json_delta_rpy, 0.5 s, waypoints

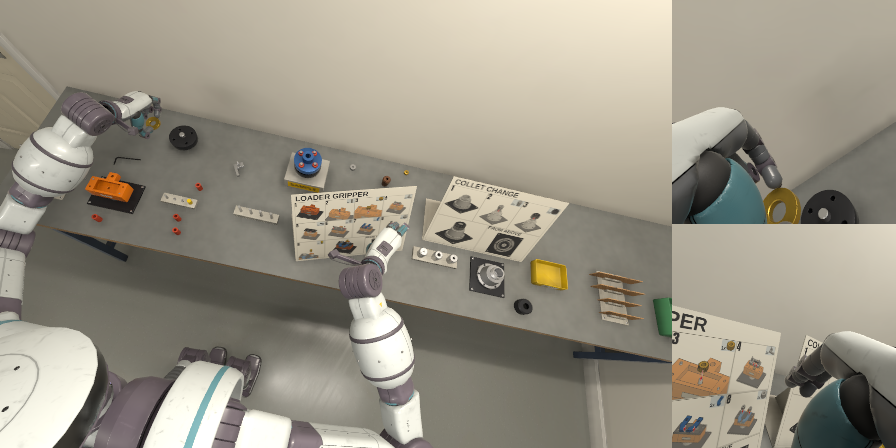R 568 -517 246, 30 -17 -94, 81 -48 35, 119, tips 21 -14 152, 30 130 154, 6 130 155. L 805 317 232, 14 0 -99, -99 2 -14, 22, tips 24 -28 134, 25 -86 136, 9 -55 79. Base. Camera 231 -329 1169, 37 -3 -93, 20 -97 11

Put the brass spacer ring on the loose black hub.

{"right": {"position": {"x": -0.1, "y": 0.0, "z": 0.0}, "thumb": {"thumb_x": -0.1, "thumb_y": 0.1, "thumb_z": 0.0}, "index": {"index_x": 0.0, "index_y": -0.1, "index_z": 0.0}, "middle": {"middle_x": 0.0, "middle_y": -0.1, "middle_z": 0.0}}, "left": {"position": {"x": 67.3, "y": 24.0, "z": -111.4}, "rotation": {"roll": 0.6, "pitch": 8.8, "yaw": 10.5}, "grip": 0.06, "thumb": {"thumb_x": -0.1, "thumb_y": -10.9, "thumb_z": -4.2}, "index": {"index_x": 2.1, "index_y": 12.8, "index_z": -4.8}, "middle": {"middle_x": 0.0, "middle_y": 0.0, "middle_z": -0.1}}, "base": {"forward": 0.0, "left": -0.1, "turn_left": 0.0}}
